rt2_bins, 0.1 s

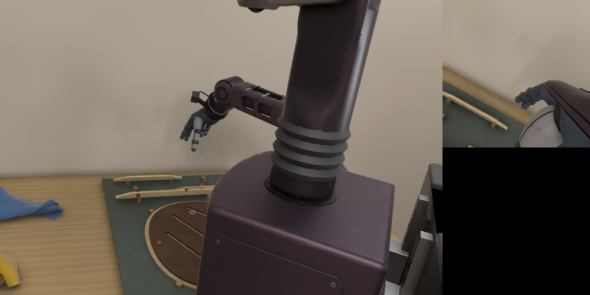R 457 -584 166, 18 25 -95, 68 -73 -6, 81, tips 13 -11 103, 20 89 104, 5 90 105, -9 33 56, -18 32 51. Base. Camera -5 357 558, 34 -87 -35, -90 -41 13

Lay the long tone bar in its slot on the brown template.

0 139 131 119 125 133 128 0 128 128 128 128 128 128 128 128 128 128 128 128 128 128 128 128 128 128
